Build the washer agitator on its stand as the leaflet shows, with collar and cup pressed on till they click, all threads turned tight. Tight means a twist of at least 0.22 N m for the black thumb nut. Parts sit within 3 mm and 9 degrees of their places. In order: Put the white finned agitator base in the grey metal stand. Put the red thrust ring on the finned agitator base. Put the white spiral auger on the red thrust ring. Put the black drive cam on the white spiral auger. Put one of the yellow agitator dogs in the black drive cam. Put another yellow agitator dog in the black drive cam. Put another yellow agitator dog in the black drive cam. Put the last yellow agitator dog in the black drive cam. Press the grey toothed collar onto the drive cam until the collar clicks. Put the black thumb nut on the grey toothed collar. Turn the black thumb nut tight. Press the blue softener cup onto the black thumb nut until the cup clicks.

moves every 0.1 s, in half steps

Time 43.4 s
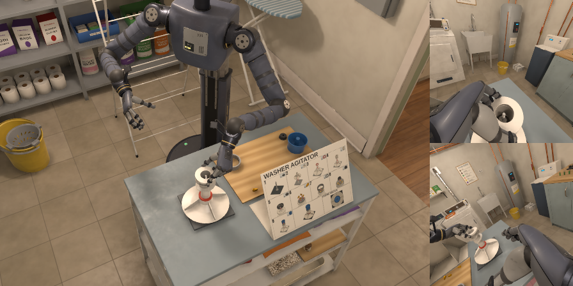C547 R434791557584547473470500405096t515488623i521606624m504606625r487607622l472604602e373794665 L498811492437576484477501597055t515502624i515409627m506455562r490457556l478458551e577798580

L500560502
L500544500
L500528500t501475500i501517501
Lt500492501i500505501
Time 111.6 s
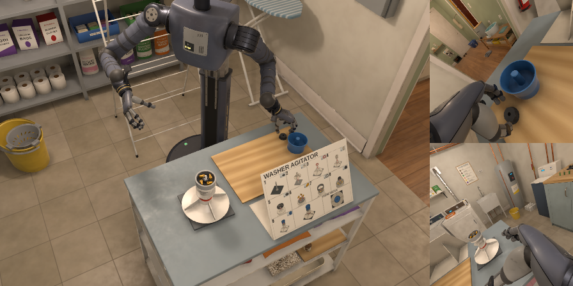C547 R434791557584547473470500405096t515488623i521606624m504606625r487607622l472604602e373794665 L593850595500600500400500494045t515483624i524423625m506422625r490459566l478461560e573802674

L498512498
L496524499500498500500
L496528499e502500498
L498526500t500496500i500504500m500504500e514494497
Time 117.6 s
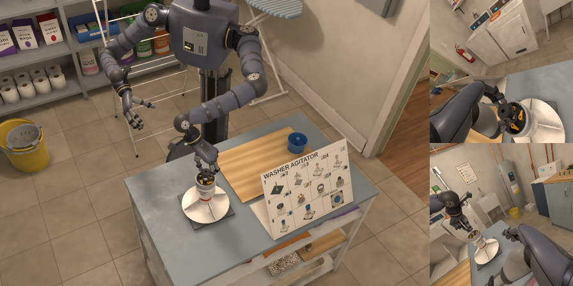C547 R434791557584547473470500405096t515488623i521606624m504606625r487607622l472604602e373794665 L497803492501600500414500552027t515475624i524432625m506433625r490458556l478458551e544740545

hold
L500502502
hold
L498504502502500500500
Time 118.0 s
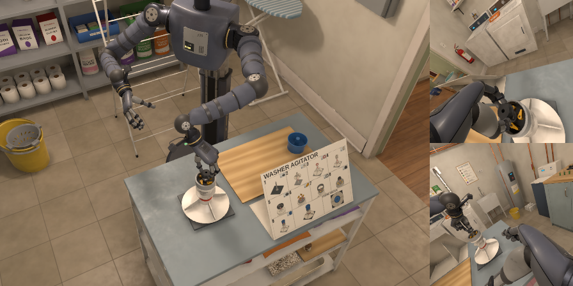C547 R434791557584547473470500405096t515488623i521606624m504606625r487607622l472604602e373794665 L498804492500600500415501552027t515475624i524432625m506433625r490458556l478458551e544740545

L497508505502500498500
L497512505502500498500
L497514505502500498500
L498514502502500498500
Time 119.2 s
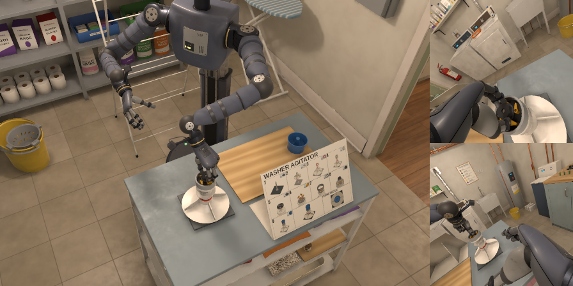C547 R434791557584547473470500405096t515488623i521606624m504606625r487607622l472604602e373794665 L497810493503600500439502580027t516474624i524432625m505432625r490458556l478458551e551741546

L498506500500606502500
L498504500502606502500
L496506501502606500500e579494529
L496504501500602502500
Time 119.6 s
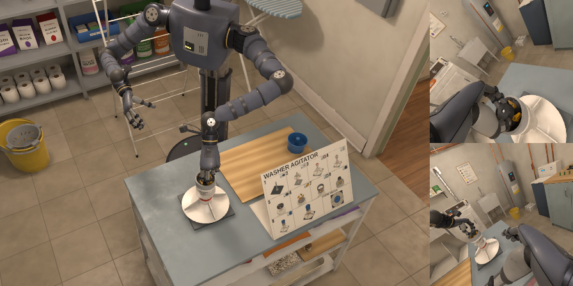C547 R434791557584547473470500405096t515488623i521606624m504606625r487607622l472604602e373794665 L497810493503600499513501599027t515475624i524432625m505433625r490457556l478458551e570739551

L496504503500588502500e543490520
L496506503500574502500
L496506503500568502500
L496504503500564502500
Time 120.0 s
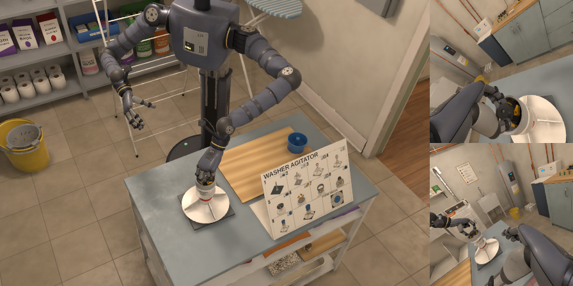C547 R434791557584547473470500405096t515488623i521606624m504606625r487607622l472604602e373794665 L497810492501600498561501580027t515475624i524433625m505433625r490457556l478458551e576738554

L496504503500562502500
L496504501500562502500
L494504501500566500500e487556494
L495504503500574500500e473572489
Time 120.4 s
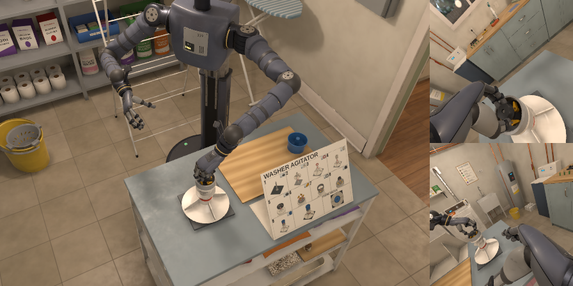C547 R434791557584547473470500405096t515488623i521606624m504606625r487607622l472604602e373794665 L497810492500600498590501544027t516475624i524433625m505433625r490457556l478458551e576745554

L496504503500580502500
L496504503502590502500
L496504503502598502500
L496504503500584502500
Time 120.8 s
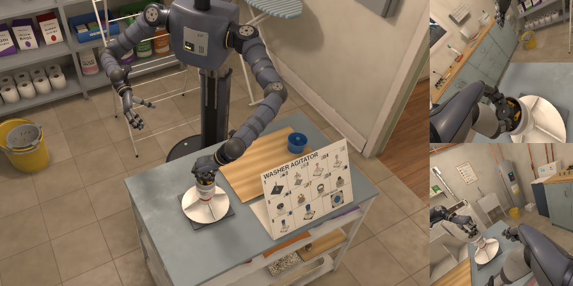C547 R434791557584547473470500405096t515488623i521606624m504606625r487607622l472604602e373794665 L497810492498600499597501475027t516476624i524433625m505434625r490457556l478458551e561754549

L496504503500562502500
L497504505502536500500t501478494i498509498m501508497
hold
hold
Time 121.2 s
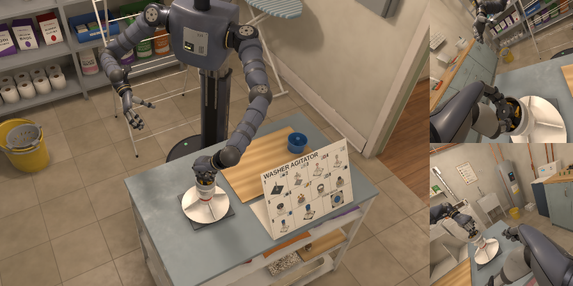C547 R434791557584547473470500405096t515488623i521606624m504606625r487607622l472604602e373794665 L497810492497600500586502448027t516476624i523433625m506434625r490457556l478458551e549754547

hold
L497502505t500489498i499505499m500504499
L497502505500496500500t501500500i501500500m500501500
L496502503502476498500t500501500i500498500m500498500
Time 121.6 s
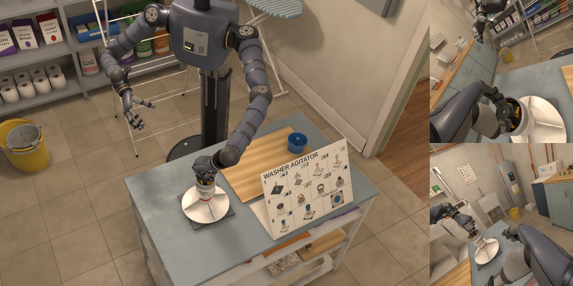C547 R434791557584547473470500405096t515488623i521606624m504606625r487607622l472604602e373794665 L497810493498600499586502449029t515477625i523433625m506434625r490457556l478458551e550754547

L498504502503452495500t501502500i500497500m500497500
L500504502501424496500t501502500i500495500m500495500
L500502502500404498500t502503500i500494500m500493500r500501502l500501501e606482532
L500496502500408502500m500494500r500501504l500501503e587458530
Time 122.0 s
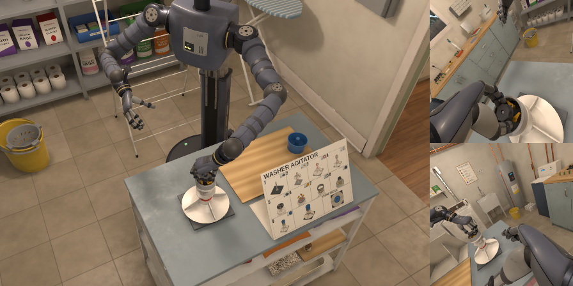C547 R434791557584547473470500405096t515488623i521606624m504606625r487607622l472604602e373794665 L497811492502600500600498498038t516481625i524428625m506429625r490458557l478459551e567753551

L501496504499420504500t500501500i500497500l500501503e559440519
L498498502498428502500t499500500r500501506l501501505
L500500500500432502500m500499500r500501505
L500500500500436502500r500501505l500500503e509464504
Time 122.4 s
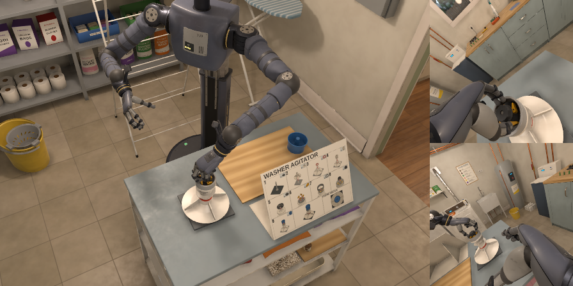C547 R434791557584547473470500405096t515488623i521606624m504606625r487607622l472604602e373794665 L497811493500600500589499546042t516482625i524425625m506425625r490459562l478460556e576743554

L500500500500438500500r500500502l500500502
L498498502500438500500r500500502l501501502
L500500502500434500500r500500501l501500501
L500498498500428500500l500500501
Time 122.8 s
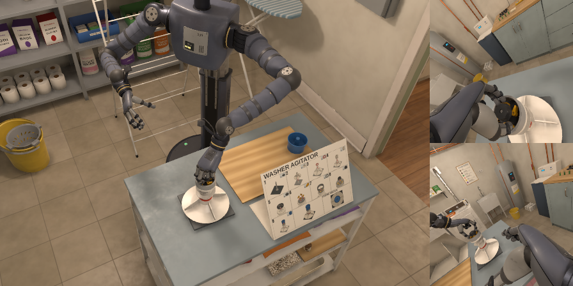C547 R434791557584547473470500405096t515488623i521606624m504606625r487607622l472604602e373793665 L497811493500600501558499581042t515482625i524425625m506425625r490460566l479461559e575738554

L499498496500422500500l500500501
L498500498500412498500
L500500500500396498500e427504472
L498500500500386498500
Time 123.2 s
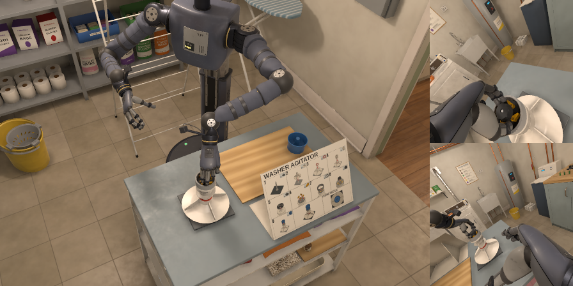C547 R434791557584547473470500405096t515488623i521606624m504606625r487607622l472604602e373794665 L497811493499600500490500599042t515482625i524425625m506425625r490460566l479461560e566738550

L498500500502382498500e397506473
L498500500502382498500
L500500500502382498500t500498500m500501500
L500502502502384500500t500494500i500508500m500509500e397528494
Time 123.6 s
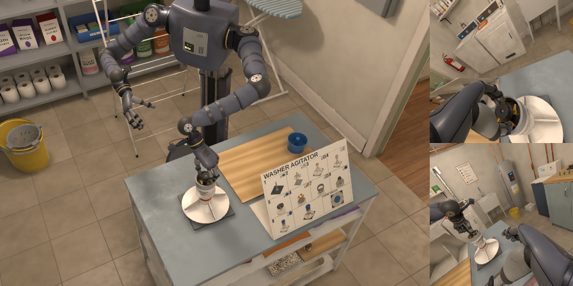C547 R434791557584547473470500405096t515488623i521606624m504606625r487607622l472604602e373794665 L497810492500600500424500565042t515482625i524425625m506425625r490460566l479461560e544742545

L501502504502386500500i500509500m500510500
L499500504502400498500t500495500i500504500m500505500
L497502505502422500500t500495500i500499500m500499500
L497502505502450500500t500497499i500502500m500503499
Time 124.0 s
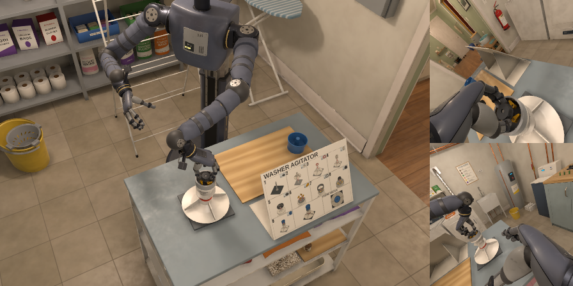C547 R434791557584547473470500405096t515488623i521606624m504606625r487607622l472604602e373794665 L497810492500600500401500486031t515476625i524430625m506430626r490460566l479461560e525748547

L497502505502478500500t500490497i499507498m500508497r500500498l500500498
Lt501483495i498512497m499513496r500500497
Lt501480495i498512497l501500497
Lr500500497
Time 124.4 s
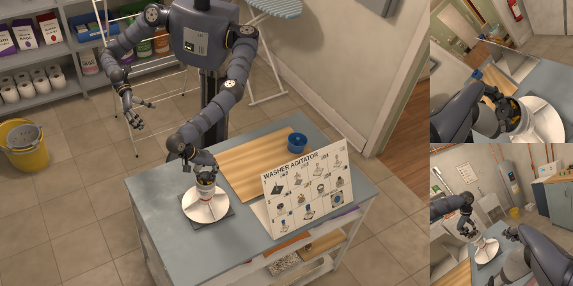C547 R434791557584547473470500405096t515488623i521606624m504606625r487607622l472604602e373794665 L497811493501600500403501476028t516475624i524432625m506432625r490460564l479461558e521749547

L496500503500514502500t501480494r500500497l501499497
L496500503500538502500r500500497e539482490
L496500503500566502500t500481494r500500497l500500498
L498502502500592502500i498512497r500500497l500500498
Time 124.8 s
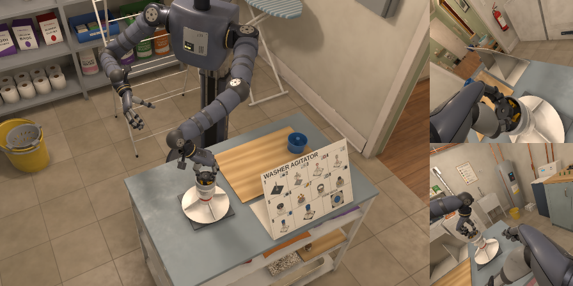C547 R434791557584547473470500405096t515488623i521606624m504606625r487607622l472604602e373794665 L497810493500600500400500501027t517474624i524432625m505432625r490460560l479460555e529746546

L498502500502610502500e597468495
L498502500502616502500t499482495m501511496r500499498l500499498
L498502502500616502500
L496502503500616502500e605480518
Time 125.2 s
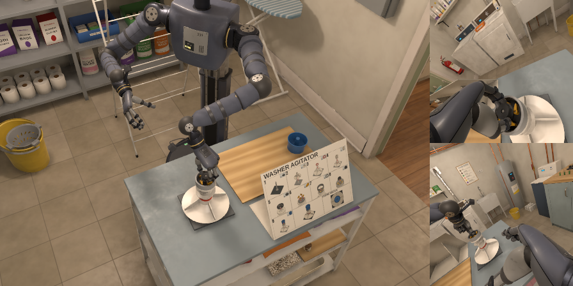C547 R434791557584547473470500405096t515488623i521606624m504606625r487607622l472604602e373793665 L497810493500600500434500575028t516474624i524432625m506432625r490459558l479459552e550740546

L496502503500618502500r500499499l500499499
L496502503502618502500e598492530
L496502503500608502500
L496502503500592502500i499511497r499499499e556490524
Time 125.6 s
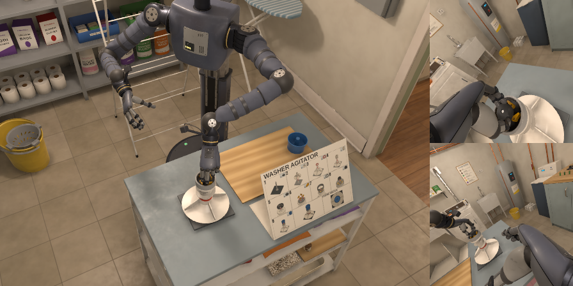C547 R434791557584547473470500405096t515488623i521606624m504606625r487607622l472604602e373794665 L497811493501600500514499599028t514475624i524433625m506432625r490458557l478458551e570738551

L498502502500580502500
L498502502502572502500
L498502502502566502500
L498502502500562502500
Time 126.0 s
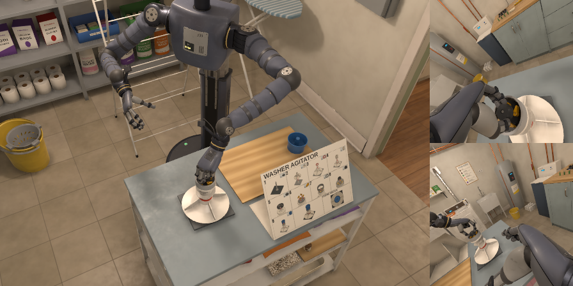C547 R434791557584547473470500405096t515488623i521606624m504606625r487607622l472604602e373794665 L497811493501600501564499577027t514475624i524433625m506432625r490458556l478458551e576738554

L498500502500560502500
L496500503500560500500t503480494r500499499
L496500501500566500500e487558494
L496500501502572500500e474572491
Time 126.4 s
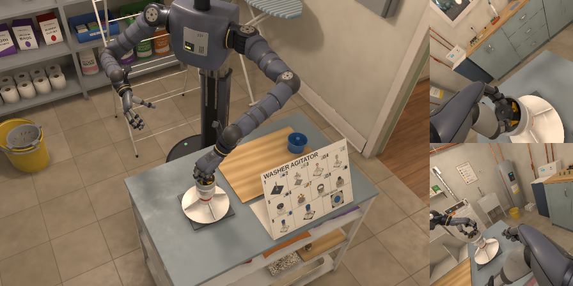C547 R434791557584547473470500405096t515488623i521606624m504606625r487607622l472604602e373794665 L497811493501600500589500546027t514476624i524434625m507433625r490457556l478458551e575745554

L498500500502578500500e455570487
L498502500500592500500e424558478
L498502502502600502500t502485497i499506499m499506498
L498502502502588502500t500495499i500502499m500502499
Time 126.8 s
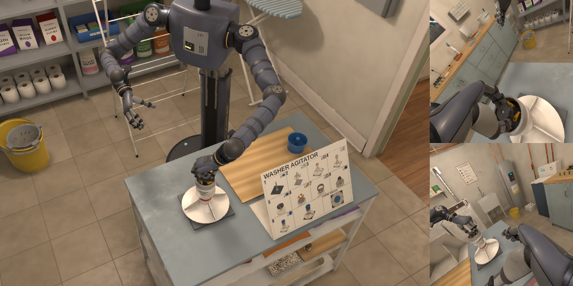C547 R434791557584547473470500405096t515488623i521606624m504606625r487607622l472604602e373794665 L497811493500600500597500476028t515476624i524434625m506433625r490457556l478458551e560757549

L498500502502558500500t499501500i500499500m500499500
L498502502502508498500t498502500i500498500m501497500
L500502502500460498500t498502500i500496500m500496500
L502502502500422498500t499502499i500494500m500494500r500500501
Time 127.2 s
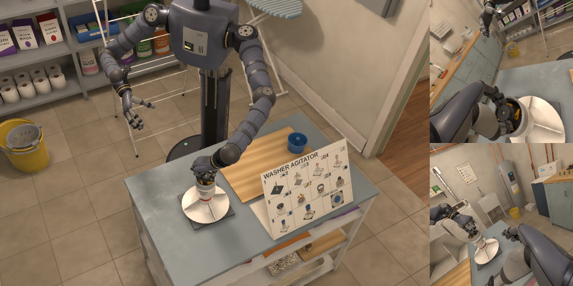C547 R434791557584547473470500405096t515488623i521606624m504606625r487607622l472604602e373794665 L496811493500600500594500465034t514481624i524432625m507431625r490457556l478458551e557757549

L504500501500404500500t500503499i500494500m500494500r500501502l500500503e606492532
L502498500500406500500t501502500r500502506l501502505
L500498500500416500500t501500500i500497500r500501504l500501503
L498498500500422502500r500503504l501502504
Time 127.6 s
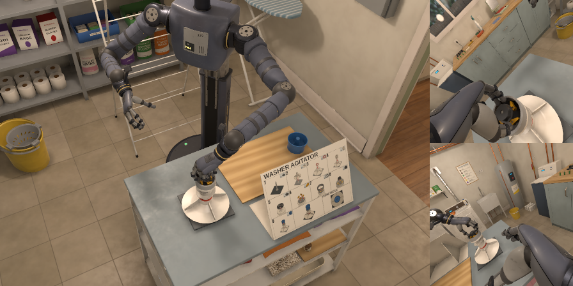C547 R434791557584547473470500405096t515488623i521606624m504606625r487607622l472604602e373794665 L497811493501600501595499531042t515483624i524426625m507425625r490459561l478460555e574755554

L498500500500426502500t500499500r500502504l501501504
L500500500500426500500l501501503
L500500500500426500500l500500502
L500500500500422500500r500499501
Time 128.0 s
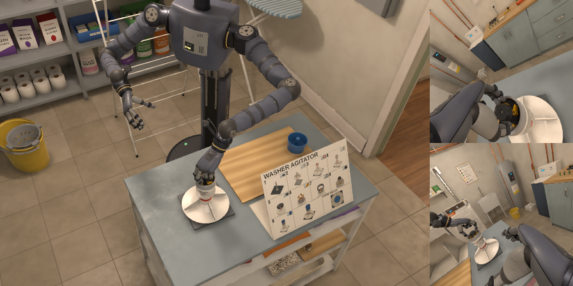C547 R434791557584547473470500405096t515488623i521606624m504606625r487607622l472604602e373794665 L497811493500600501564499576042t515482624i524425625m507425625r490461564l479461559e578752556

L500500500500416498500r500499501
L498498498500410498500r500499501
L498500498500398500500
L500500500500388498500
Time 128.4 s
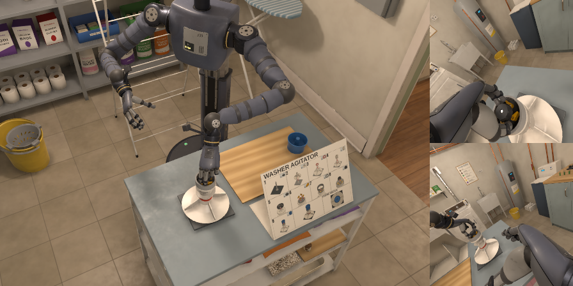C547 R434791557584547473470500405096t515488623i521606624m504606625r487607622l472604602e373794665 L497811493499600501502499600042t515482624i524425625m507425625r490460566l478461559e571754553

L500500500500384498500e406512470
L498500500500382498500
L500500500502382498500
L500502502504382497500t500497500i499503500m500504500e385512488
